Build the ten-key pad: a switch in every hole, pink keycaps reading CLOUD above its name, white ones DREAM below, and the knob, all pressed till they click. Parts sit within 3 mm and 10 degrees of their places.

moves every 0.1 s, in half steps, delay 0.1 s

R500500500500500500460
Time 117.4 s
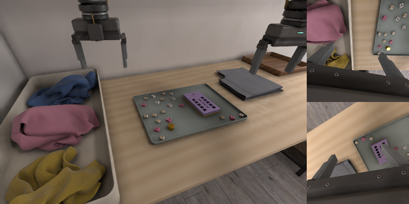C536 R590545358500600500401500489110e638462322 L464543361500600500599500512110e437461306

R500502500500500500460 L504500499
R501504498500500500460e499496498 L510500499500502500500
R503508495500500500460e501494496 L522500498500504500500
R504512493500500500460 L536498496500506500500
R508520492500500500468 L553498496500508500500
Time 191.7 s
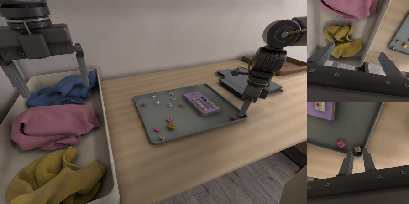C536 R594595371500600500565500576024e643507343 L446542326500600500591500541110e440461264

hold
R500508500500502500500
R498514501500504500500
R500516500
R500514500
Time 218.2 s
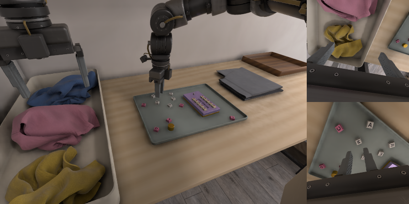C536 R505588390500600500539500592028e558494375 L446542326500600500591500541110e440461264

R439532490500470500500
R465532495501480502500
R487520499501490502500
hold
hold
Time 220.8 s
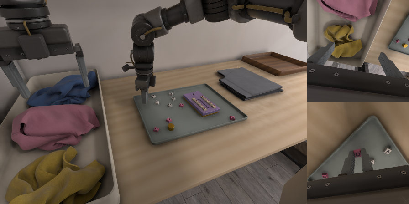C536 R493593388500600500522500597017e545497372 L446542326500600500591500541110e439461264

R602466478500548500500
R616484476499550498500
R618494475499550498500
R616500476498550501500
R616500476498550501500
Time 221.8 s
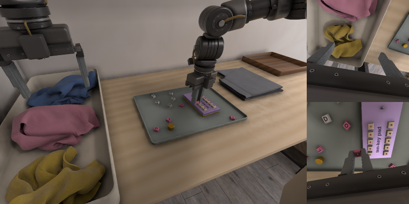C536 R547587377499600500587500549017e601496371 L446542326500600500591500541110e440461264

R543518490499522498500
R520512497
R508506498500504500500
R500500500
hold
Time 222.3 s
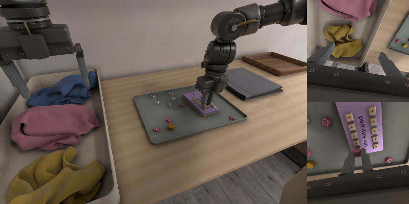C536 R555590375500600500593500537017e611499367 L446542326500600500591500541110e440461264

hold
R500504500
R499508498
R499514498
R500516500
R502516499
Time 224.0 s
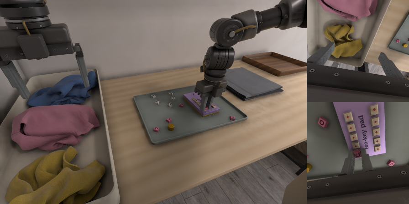C536 R555595375500600501593499538017e610501368 L446542326500600500591500541110e440461264

hold
hold
R499496498
R499482498500498500500
R493468498500496500500
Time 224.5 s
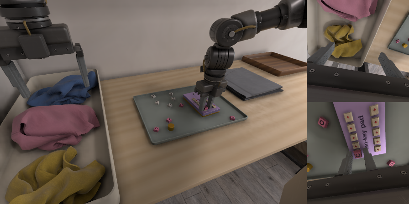C536 R555594375500600500593500538027e610501368 L446542326500600500591500541110e440461264

R466462491500490500500
R437470482500484500500
R412482475500478500500e411474529
R398492471500476500500
R394500470500474500500
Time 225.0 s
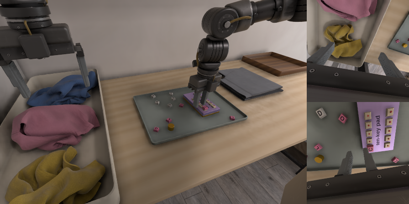C536 R545588372500600500588500547027e601497371 L446542326500600500591500541110e440461264

R396508469500474500500
R407518472500476500500
R423528476498480501500
R448532486498484501500
R471530492501490502500
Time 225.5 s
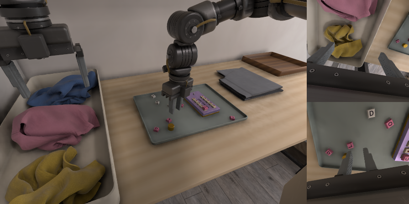C536 R521590365501600500576500564027e574496376 L446542326500600500591500541110e440461264

R491520496501494502500
hold
R500500500500500500500
hold
hold
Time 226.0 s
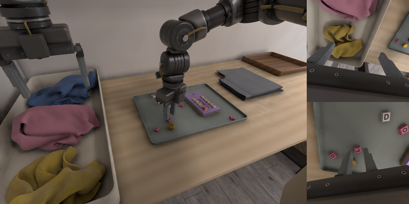C536 R517595364500600500573500568027e570499376 L446542326500600500591500541110e440461264

R499514498
R499528498
R501532498
R501524502e494510500
R500514500e494500500
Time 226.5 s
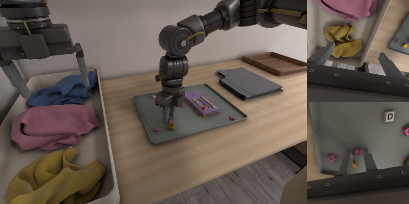C536 R517599364500600500573500568027e568501376 L446542326500600500591500541110e440461264

Re498498501
hold
R502500499500500500473
hold
hold
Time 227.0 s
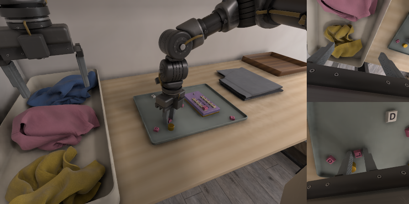C536 R517601364500600500573500568027e568502376 L446542326500600500591500541110e439461264

hold
hold
hold
R500482500500502500500
R505464503500504500500
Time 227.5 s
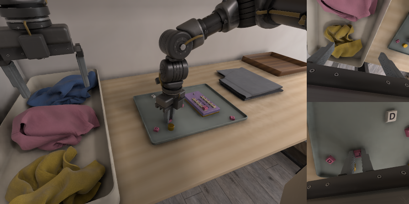C536 R517601364500600500573500568017e568502376 L446542326500600500591500541110e439461264

R522446511500510500500
R545442519500516500500
R571450530500522500500
R590466539500524500500
R602484544500526500500
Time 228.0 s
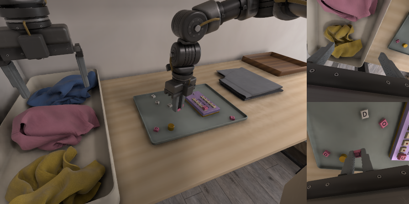C536 R527588368500600500581500558017e580496375 L446542326500600500591500541110e439461264

R604496544499526498500
R594504540499522498500e589508475
R581506535500520500500e574504475
R555512526502516499500e547510483
R536516517502510499500e524512489
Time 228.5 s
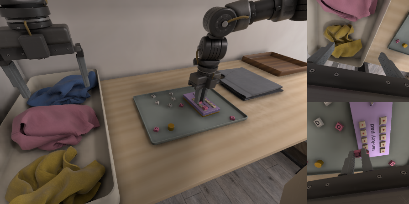C536 R550588378499600499591501541017e604497370 L446542326500600500591500541110e440461264

R519514507
R505504503500502500500
hold
hold
R499500498
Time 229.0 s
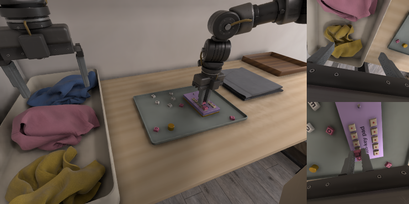C536 R553590380500600500593500538017e608498368 L446542326500600500591500541110e440461264

hold
hold
hold
R499500498
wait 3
R500504500
R500508500
R500512500
R498516501
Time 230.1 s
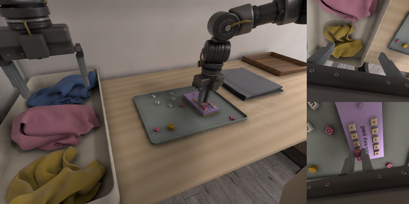C536 R553591380500600500593500538017e608499369 L446542326500600500591500541110e440461264

R500518500
R500518500
R499518498
R499524498
R500526500
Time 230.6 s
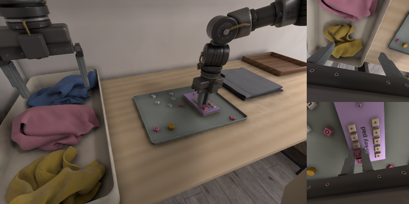C536 R553594380500600501593500538017e607500369 L446542326500600500591500541110e440461264

hold
hold
hold
R499510498
R499502498498500501510
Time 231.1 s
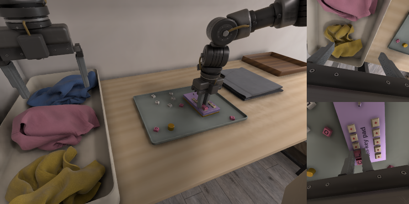C536 R553595380500600501593500538017e607500369 L446542326500600500591500541110e440461264

R499500498
hold
hold
R499496498
R500484500
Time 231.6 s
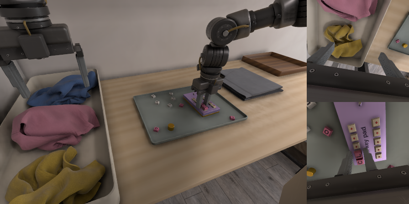C536 R553595380500600500593500538027e607500369 L446542326500600500591500541110e440461264

R497470503500494500500
R478468510500476500500
R455474519500456500500
R435488527499440498500
R427502529500432500500e417484523
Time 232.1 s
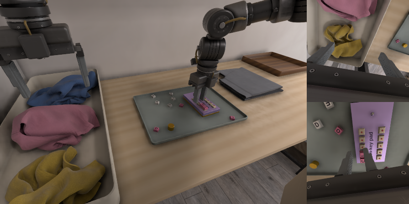C536 R548589382500600500583500556027e604498370 L446542326500600500591500541110e440461264

R431516528500436500500
R444524524501444502500
R463528515500458500500
R480524510502470499500
R491514505502484501500
